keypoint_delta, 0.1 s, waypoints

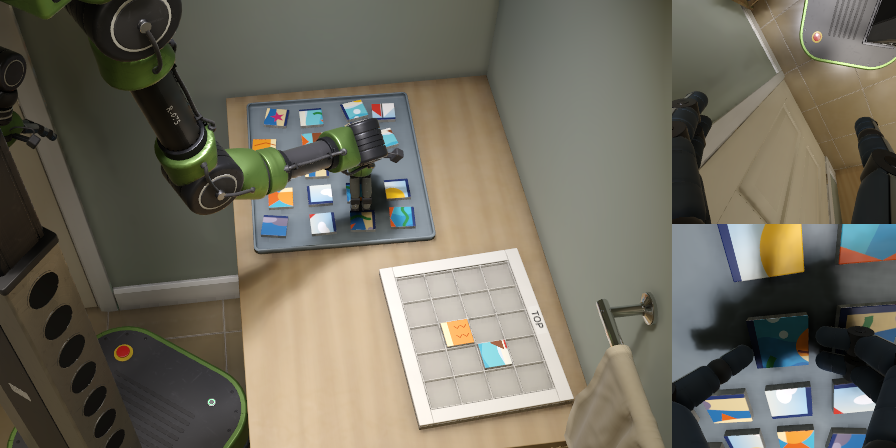R 39 1434 1194, -1 100 0, 6 0 -100, 51, tips 0 -34 132, 12 33 133, -12 34 132. L -616 1338 1191, 9 98 19, -45 21 -87, 126, tips 0 75 145, 12 -74 147, -12 -74 147. Base. Camera 2253, 0 79 61, 100 0 0

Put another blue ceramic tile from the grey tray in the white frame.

R499505500503500496503500505t500500500i500500500m500500500 L500500499501500501500499501 B500500500
